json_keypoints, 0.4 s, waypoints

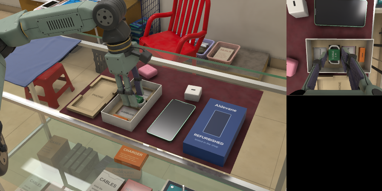R 617 -150 944, 0 -19 -98, -100 2 0, 42. Camera 29 -542 1498, 67 41 -62, 48 -87 -6
{"arm": {"points": [617.3, -127.0, 1061.8, 648.3, -150.4, 944.1, 586.0, -149.5, 944.0]}}

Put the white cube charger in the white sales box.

{"arm": {"points": [617.2, -128.7, 1082.3, 650.2, -151.3, 964.9, 588.0, -154.7, 964.6]}}
